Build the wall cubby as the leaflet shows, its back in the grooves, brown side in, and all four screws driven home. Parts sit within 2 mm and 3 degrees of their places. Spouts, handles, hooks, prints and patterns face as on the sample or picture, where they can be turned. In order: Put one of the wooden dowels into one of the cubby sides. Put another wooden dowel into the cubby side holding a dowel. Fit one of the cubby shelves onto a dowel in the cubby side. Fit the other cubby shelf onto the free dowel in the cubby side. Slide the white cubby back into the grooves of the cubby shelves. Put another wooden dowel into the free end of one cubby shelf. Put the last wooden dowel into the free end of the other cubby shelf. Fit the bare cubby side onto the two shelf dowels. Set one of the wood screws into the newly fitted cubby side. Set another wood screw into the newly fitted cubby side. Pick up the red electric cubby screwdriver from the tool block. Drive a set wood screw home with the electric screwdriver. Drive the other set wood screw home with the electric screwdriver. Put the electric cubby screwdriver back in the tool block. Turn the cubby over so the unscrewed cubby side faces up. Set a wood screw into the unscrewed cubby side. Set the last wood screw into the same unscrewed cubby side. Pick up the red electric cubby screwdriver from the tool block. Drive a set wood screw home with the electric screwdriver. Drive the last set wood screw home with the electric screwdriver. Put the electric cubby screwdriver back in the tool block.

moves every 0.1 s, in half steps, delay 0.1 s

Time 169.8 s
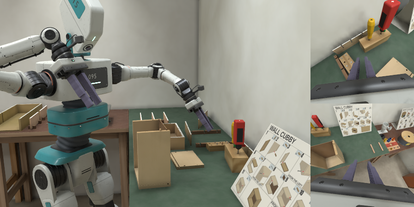C511 R451554504554582480465500406040e347524495 L573617634552582476460499408018e503547715

L542538570502484499500
L531528549502488499500
L519518530502492499500
L507508512
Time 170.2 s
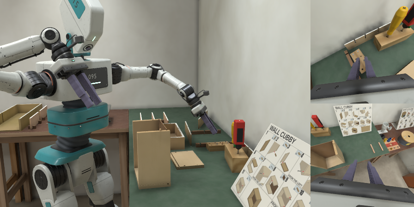C511 R451554504554582480465500406040e347525495 L581624648554582483470500405018e501547717

L502502503500498500500
hold
hold
hold
hold
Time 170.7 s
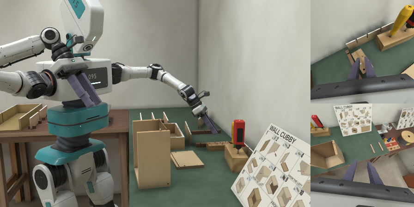C511 R451554504554582480465500406040e347525495 L581625649555582484471500404018e501548717

L511506495
L525514491
L533522489
L535524487
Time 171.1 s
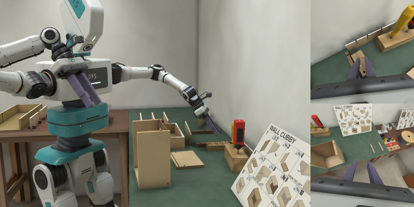C511 R451554504554582480465500406040e347525495 L585627648555582484471500404018e502548715

L529526489
L521526492
L512524497
L504520500500500500482
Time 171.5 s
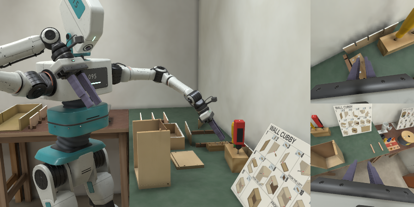C511 R451554504554582480465500406040e347525495 L591633646555582483471500404018e507551710

L501514502
L500508500
hold
hold
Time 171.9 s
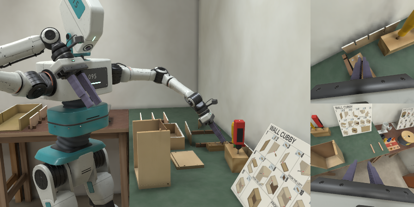C511 R451554504554582480465500406040e347525495 L591635646555582483471500404004e507552709

L500502500500500500500
hold
hold
hold
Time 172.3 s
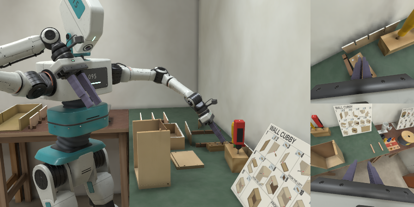C511 R451554504554582480465500406040e347525495 L591635646555582483471500404004e507552709

hold
L500498500
L501494497
L501484497
L499474498
L496464498500502500500
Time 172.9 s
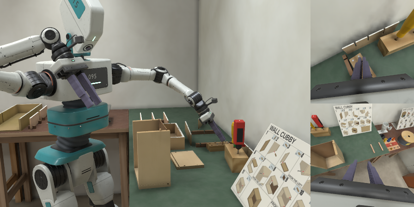C511 R451554504554582480465500406040e347525495 L591633646555582483471500404004e507552709

L489458493500506500500
L474452481498514501500
L457446470497522499500
L438440459497532499500
